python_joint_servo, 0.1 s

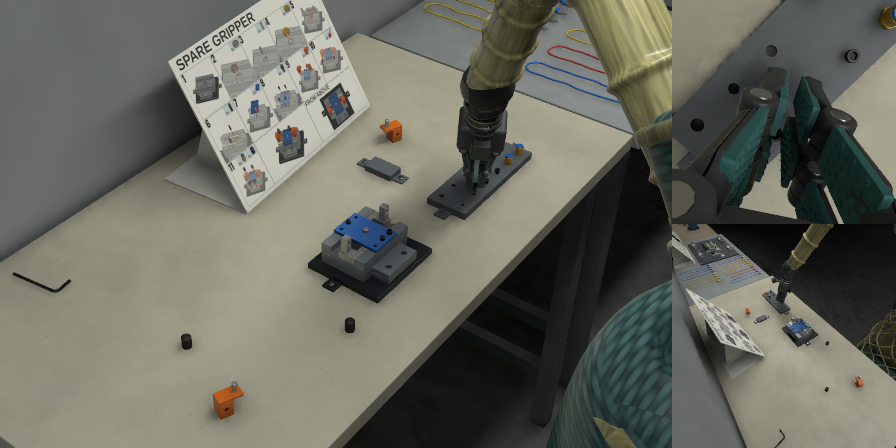R joints 137 10 -26 106 7 -16 26, 700 -572 54, 17 -24 -96, -83 -55 0, 8. Torso joints 612. Base. Camera -110 747 1164, 51 -59 -63, -75 -66 0
arm.servo_j([2.393, 0.175, -0.456, 1.850, 0.115, -0.288, 0.454])
arm.gripper.move(0.008)
torso.move(0.612)
base.move(0.000, 0.000, 0.000)

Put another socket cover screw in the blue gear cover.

arm.servo_j([2.439, 0.167, -0.447, 1.862, 0.090, -0.310, 0.420])
arm.gripper.move(0.000)
